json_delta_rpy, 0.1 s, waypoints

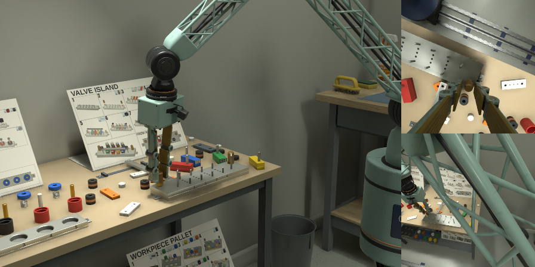R 368 -775 69, -5 -9 -99, 93 -36 -1, 34. Base. Camera 1758 -305 621, -93 -23 -28, -23 97 -2

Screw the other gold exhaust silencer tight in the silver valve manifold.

{"arm": {"position": {"x": 1.6, "y": 2.0, "z": 0.5}, "rotation": {"roll": 4.3, "pitch": -2.4, "yaw": 21.8}}, "base": {"forward": -0.2, "left": 0.0, "turn_left": 0.0}}
